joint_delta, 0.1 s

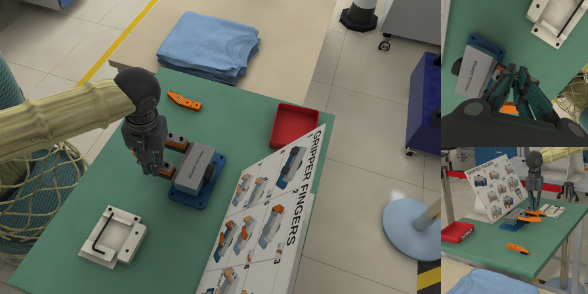R joints 121 27 67 94 -63 -82 -44, 756 -40 102, 0 -1 -100, -97 -23 1, 8. Torso joints 456. Camera 1061 -401 787, -21 55 -81, 92 38 2

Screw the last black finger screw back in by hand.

R529493463509528525757492 T499
